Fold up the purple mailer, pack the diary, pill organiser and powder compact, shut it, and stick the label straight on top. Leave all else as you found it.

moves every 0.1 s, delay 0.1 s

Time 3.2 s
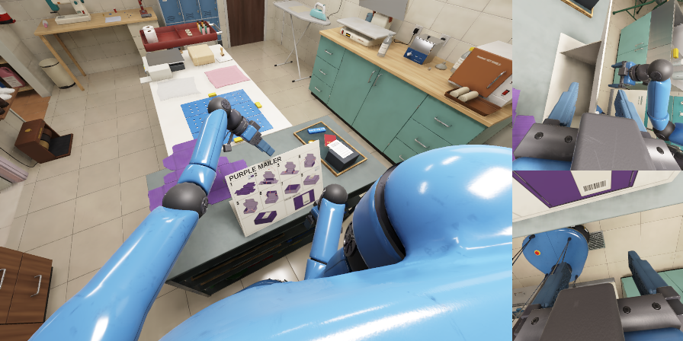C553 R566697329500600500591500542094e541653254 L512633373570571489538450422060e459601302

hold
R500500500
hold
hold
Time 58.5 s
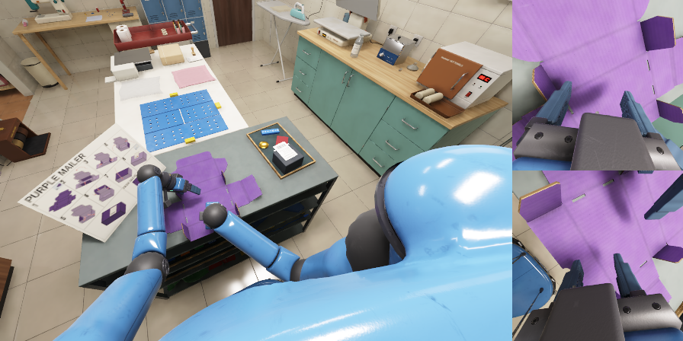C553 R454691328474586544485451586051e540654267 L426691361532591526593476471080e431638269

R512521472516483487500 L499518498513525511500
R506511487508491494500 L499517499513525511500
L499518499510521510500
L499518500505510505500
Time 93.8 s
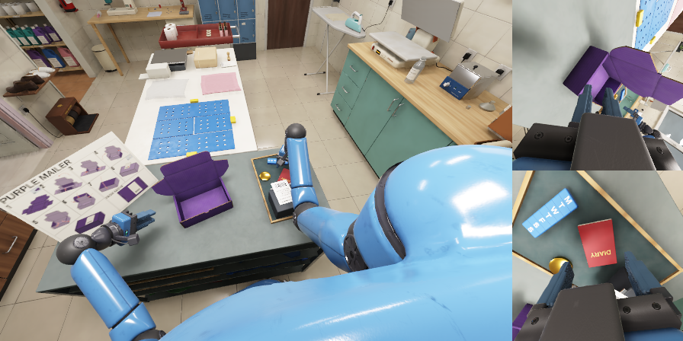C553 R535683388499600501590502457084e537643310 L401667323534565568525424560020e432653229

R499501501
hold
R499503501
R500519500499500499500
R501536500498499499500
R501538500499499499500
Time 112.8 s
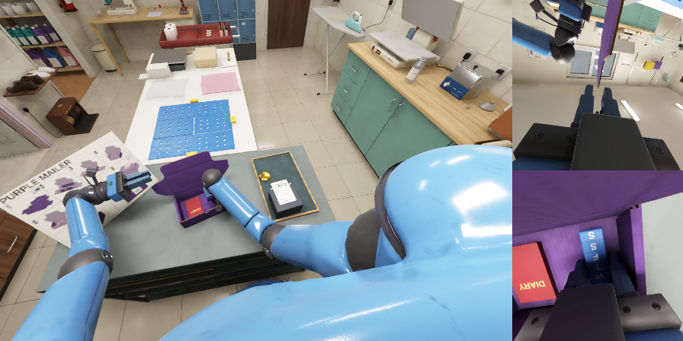C553 R453702360491598518590500543039e511646293 L400643353590500544456500590016e396625270

R499466501
R498460501
R501462502500498499500
R519473507499490497500
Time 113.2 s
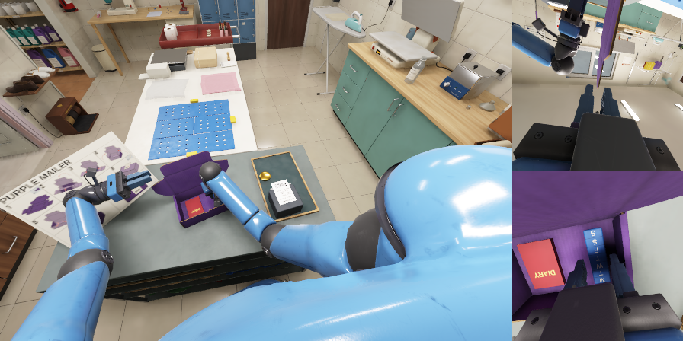C553 R453687360491598518590500544039e510645294 L400643353590500544456500590016e396625270

R539486513498483495533
R548492515497479495500
R549492516497478495500
R547493519497478495500
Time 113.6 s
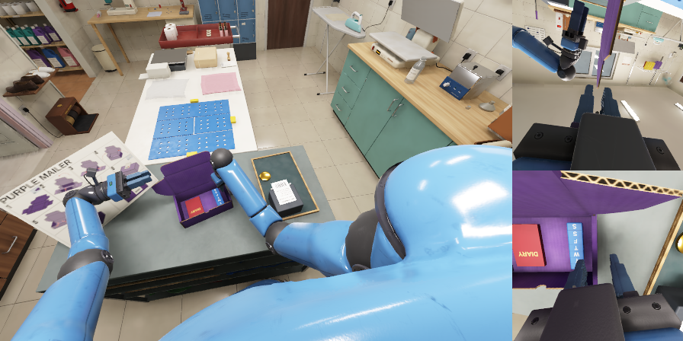C553 R470680365492599513575497566039e517646296 L400643353590500544456500590016e396625270

R545494523497478495500
R543496527498478495500
R541498530497478495500
R540500533497479496500
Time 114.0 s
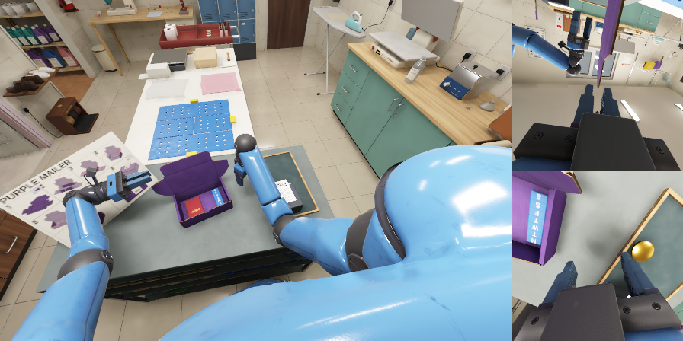C553 R494676377496600506545496589072e522644304 L400643353590500544456500590016e396625270

R538503533497479496500
R532514528497478496500
R523523522497479497500
R512518512498487499500
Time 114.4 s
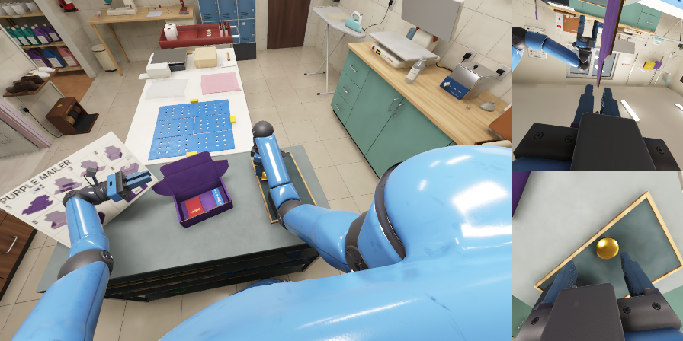C553 R508681389500600500513500599072e525639314 L400643353590500544456500590016e396625270

hold
hold
hold
R498502501500500499500
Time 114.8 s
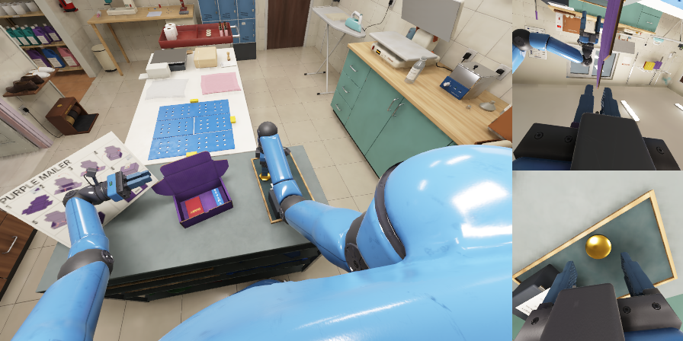C553 R509683390500600500510500600072e526639315 L400643353590500544456500590016e396625270

R499502501
R499512502
R498530503
R498539503
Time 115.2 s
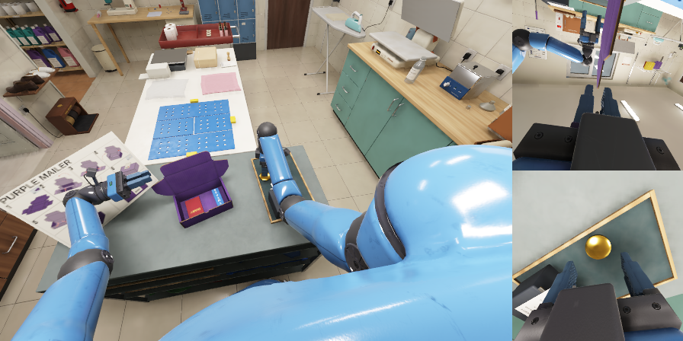C553 R509687390500600500510500600072e526639314 L400643353590500544456500590016e396625270

R498535502
R498526501
R499518500
R499511500
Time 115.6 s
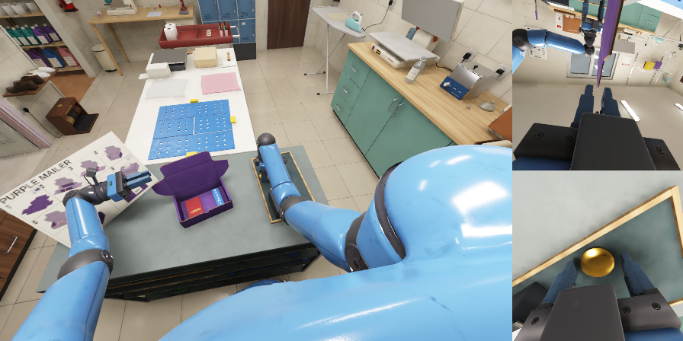C553 R509700391500600499510501600072e526639314 L400643353590500544456500590016e396625270

hold
hold
R498501501500500500479
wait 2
R499502501
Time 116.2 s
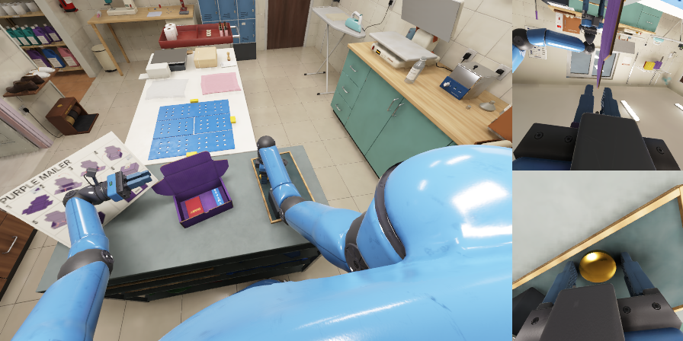C553 R509701391500600500510500600072e526639314 L400643353590500544456500590016e396625270

hold
hold
hold
hold
R499501501500500499496
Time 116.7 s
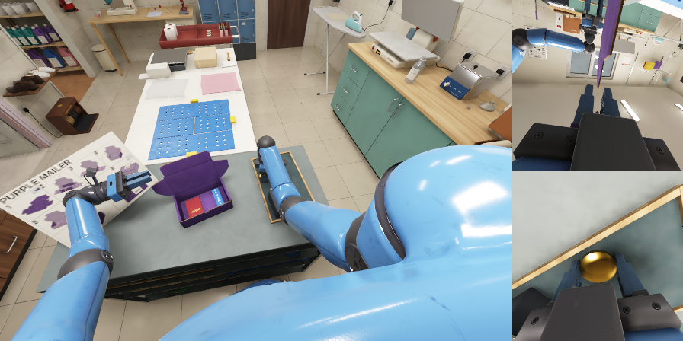C553 R509702391500600500510500600055e526639314 L400643353590500544456500590016e396625270

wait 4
R498501500
hold
R499501500
hold
hold
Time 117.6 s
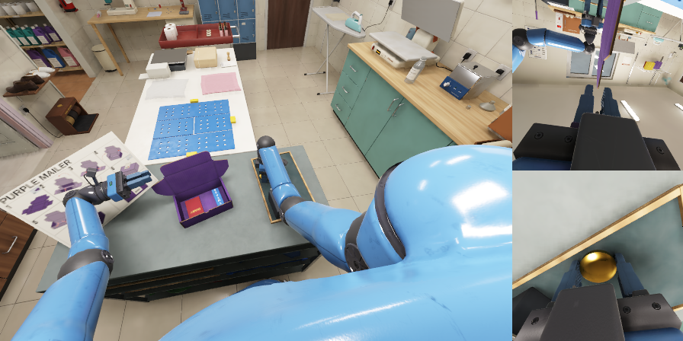C553 R509701391501600500510500600055e526639314 L400643353590500544456500590016e396625270

hold
R499487501
R498471501500499500500
R497456500500495500500
R494448496500492500500
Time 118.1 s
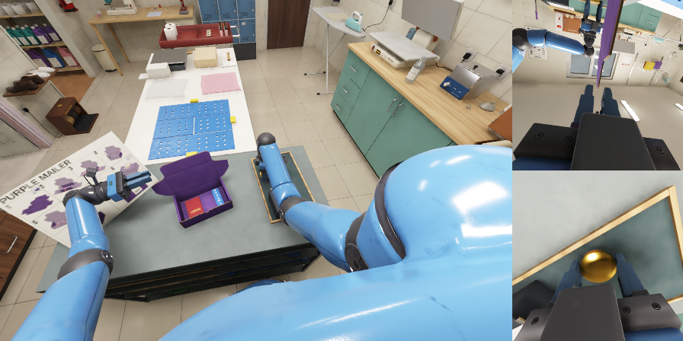C553 R509692390501600500508500600055e526639314 L400643353590500544456500590016e396625270

R481456484503490501500
R466472472505490501500
R458488464505490501500
R454498461503490502500
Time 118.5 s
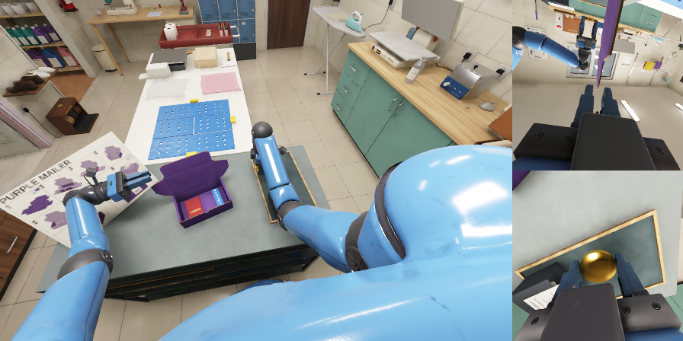C553 R499675382499600506494494600055e522643306 L400643353590500544456500590016e396625270

R451504462501489502500
R448505465500489501500
R446505470498490500500
R445506473496490498500
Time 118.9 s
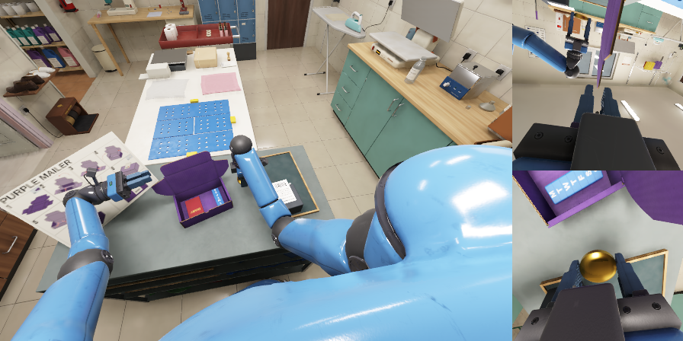C553 R478676365496600508477491597055e516645298 L400643353590500544456500590016e396625270

R444507475495490497500
R443508477495490496500
R444514481497490498500
R450520487499491500500
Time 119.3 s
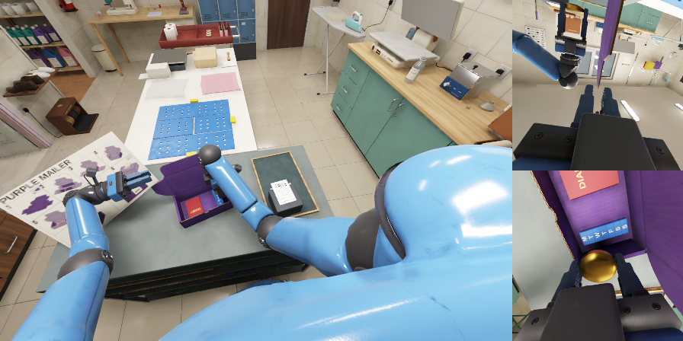C553 R454678354501600501462499593055e503640299 L400643353590500544456500590016e396625270

R469515494499494500500
hold
hold
hold
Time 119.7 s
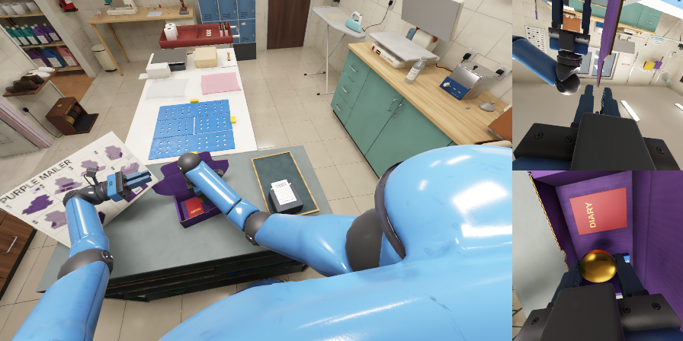C553 R443683351501600500456501590055e499638300 L400643353590500544456500590016e396625270

hold
hold
R497502501
hold
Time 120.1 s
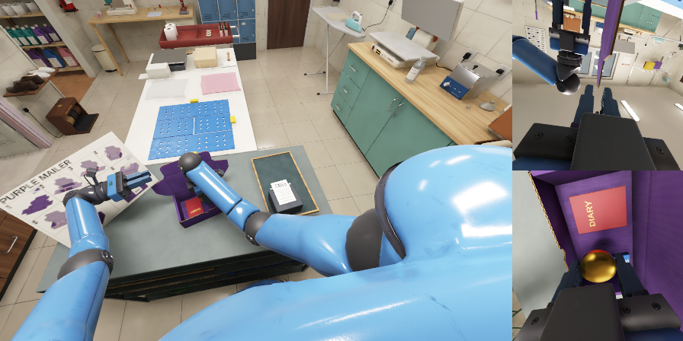C553 R443683351501600500456500590055e499638300 L400643353590500544456500590016e396625270

R497502502
R498502502
hold
hold
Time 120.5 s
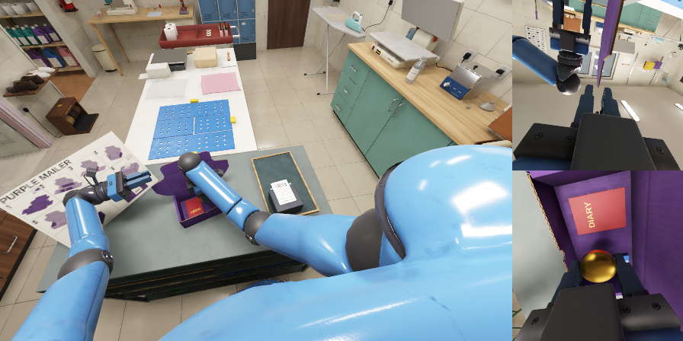C553 R443683351501600500456500590055e499637300 L400643353590500544456500590016e396625270

R498509500
R498518500500501501500
R498529501
R498537501
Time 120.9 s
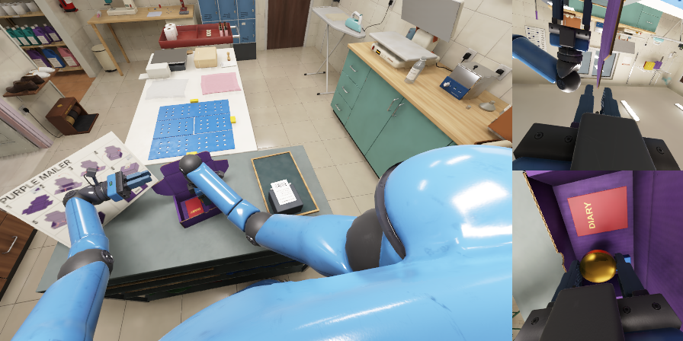C553 R443688351500600500457500590055e500638299 L400643353590500544456500590016e396625270

R499536501
R498529501
R498520501
R498512501501500500510
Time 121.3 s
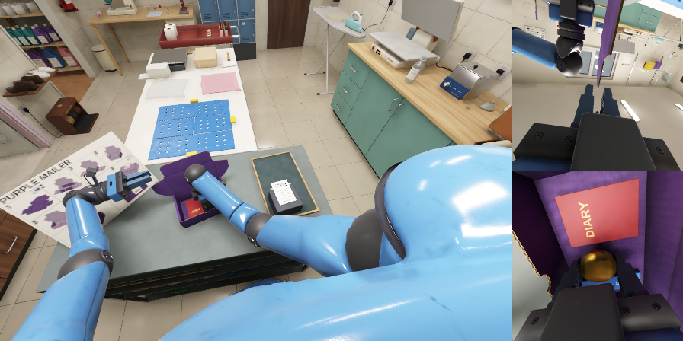C553 R443701351500600500457500590055e500638299 L400643353590500544456500590016e396625270

R498506501501500500507
R498503501500500500500
hold
hold
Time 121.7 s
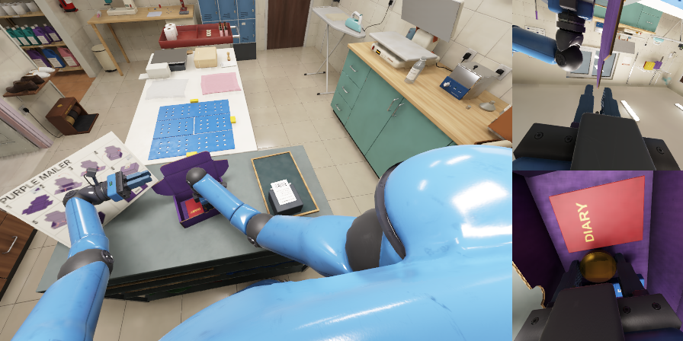C553 R443703351500600501457499590065e500638299 L400643353590500544456500590016e396625270

hold
hold
hold
R498484501
R498466501
